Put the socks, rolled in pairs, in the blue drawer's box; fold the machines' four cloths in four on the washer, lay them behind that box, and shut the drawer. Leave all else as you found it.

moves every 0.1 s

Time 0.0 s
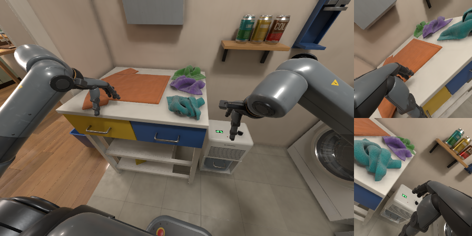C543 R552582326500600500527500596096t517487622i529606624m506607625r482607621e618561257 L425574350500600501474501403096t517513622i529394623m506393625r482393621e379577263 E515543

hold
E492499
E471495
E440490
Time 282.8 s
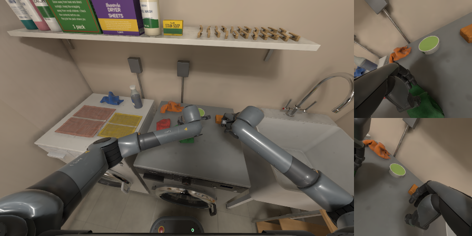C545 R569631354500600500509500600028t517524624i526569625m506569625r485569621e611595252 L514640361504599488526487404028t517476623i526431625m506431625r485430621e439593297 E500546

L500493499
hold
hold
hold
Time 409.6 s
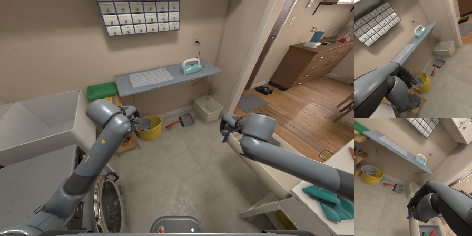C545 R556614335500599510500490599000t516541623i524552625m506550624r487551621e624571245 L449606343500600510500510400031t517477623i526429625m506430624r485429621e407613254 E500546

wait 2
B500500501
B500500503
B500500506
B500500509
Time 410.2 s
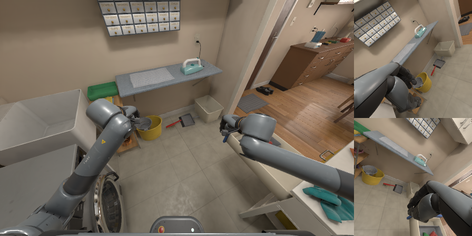C545 R556614335500599510500490599000t516541623i524552625m506550624r487551621e624571245 L449606343500600510500510400031t517477623i526429625m506430624r485429621e407613254 E500546

B500500512
B499500516
B498500520
B498500525
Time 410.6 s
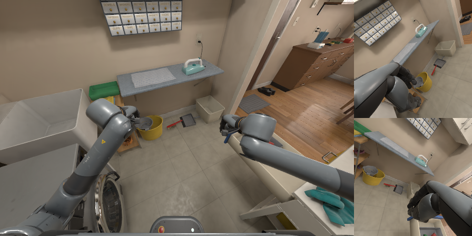C545 R556614335500600510500490600000t516541623i524552625m506550624r487551621e624571245 L449606343500600510500510400031t517477623i526429625m506430624r485429621e407613253 E500546

B497500530
R500500500 L500500500 B496500536
L500500500 B495500541
B494500547
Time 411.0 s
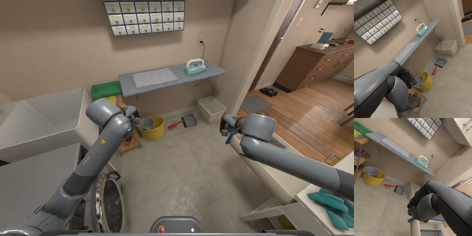C545 R556614335500599510500490599000t516541623i524552625m506550624r487551621e624571245 L449606343500600510500510400031t517477623i526429625m506430624r485429621e407613254 E500546

R500500500 B493500552
L500500499 B492500557
B491500561
B490500565
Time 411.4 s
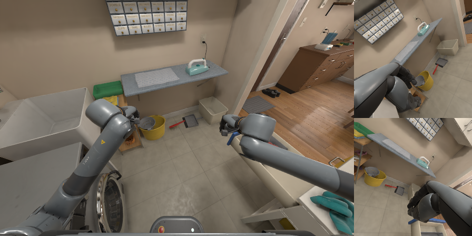C545 R556614335500599510500490599000t516541623i524552625m506550624r487551621e624572246 L449606343500600510500510400031t517477623i526429625m506430624r485429621e407613253 E500546

R500500500 B489500569
B488500571
L500500500 B487500572
B486500573
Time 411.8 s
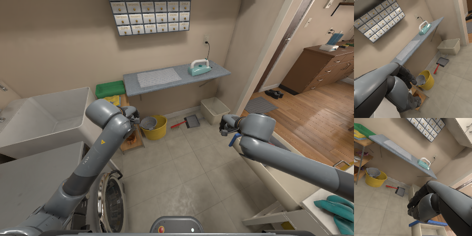C545 R556614336500599510500490599000t516541623i524552625m506550624r487551621e624572246 L449606343500600510500510400031t517477623i526429625m506430624r485429621e407613253 E500546

B485500573
hold
B483501570
B483501573
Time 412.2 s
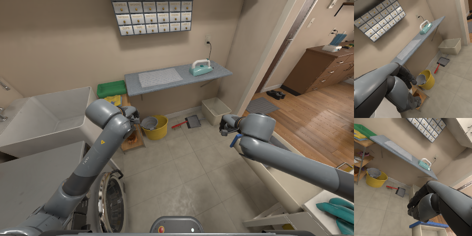C545 R556614335500600510500490600000t516541623i524552625m506550624r487551621e624572245 L448606343500600510500510400031t517477623i526429625m506430624r485429621e407613253 E500546

B483501581
R500500501 B482501592
L500500501 B481501604
L499500501 B480501619
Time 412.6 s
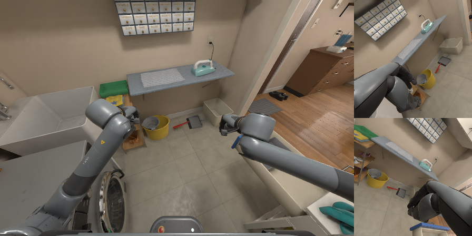C545 R556614336500599510500490599000t516541623i524552625m506550624r487551621e624572247 L448606343500599510500510401031t517477623i526429625m506430624r485429621e406613253 E500546

R500500501 B477501634
R499500501 L499500500 B473501650
R499500500 B469502667
R499500500500499500500 L499500499500499500500 B464503685
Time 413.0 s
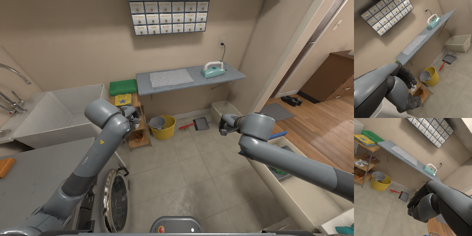C545 R555613336500599510500490599000t516541623i524552625m506550624r487551621e624572246 L448606343500599510500510401031t517477623i526429625m506430624r485429621e406613253 E500546

R500500500500500500500 L500500500500500500500 B499500497
hold
hold
hold
